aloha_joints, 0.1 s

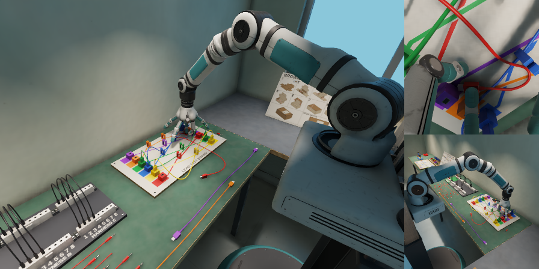R joints 20 66 69 1 48 -3, 666 -213 800, -4 3 -100, 95 -31 -5, 89, tips 0 -20 146, 111 -36 129, 69 94 130, -12 16 147, -110 -36 130. Torso joints 735. Base. Camera 162 532 1367, 41 -74 -54, -85 -52 7
[0.345, 1.151, 1.203, 0.021, 0.832, -0.047, 0.56, 0.000, -0.020, 0.146, 0.111, -0.036, 0.129, 0.069, 0.094, 0.130, -0.012, 0.016, 0.147, -0.110, -0.036, 0.130, 0.735, 0.000, 0.000, 0.000]

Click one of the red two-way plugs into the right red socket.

[0.345, 1.150, 1.205, 0.021, 0.831, -0.048, 0.56, 0.000, -0.020, 0.146, 0.112, -0.036, 0.129, 0.069, 0.095, 0.129, -0.014, 0.016, 0.147, -0.111, -0.036, 0.129, 0.735, 0.000, 0.000, 0.000]
